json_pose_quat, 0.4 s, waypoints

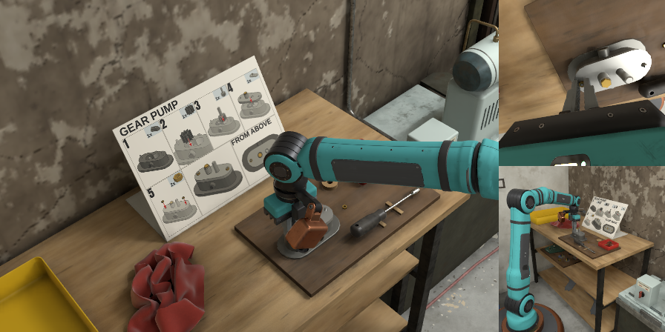R 721 65 79, 0 0 -100, -41 -91 0, 9. Camera 241 895 1190, 42 -60 -69, -85 -52 -7
{"arm": {"position": [0.721, 0.065, 0.079], "rotation": [0.000, -0.978, 0.210, 0.000], "gripper": 0.009}}

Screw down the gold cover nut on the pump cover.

{"arm": {"position": [0.720, 0.065, 0.079], "rotation": [0.000, -0.865, 0.502, 0.000], "gripper": 0.000}}
